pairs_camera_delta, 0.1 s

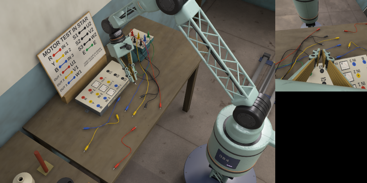R -30 -83 1814, 32 83 45, -76 51 -39, 9. Base. Camera 2281, -1 -62 -78

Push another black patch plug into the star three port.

position x=-5 y=-19 z=-10 rotation rx=+10.1 ry=+2.2 rz=+13.6 grip=-9 | base forward=+0 left=+0 turn_left=+0.0
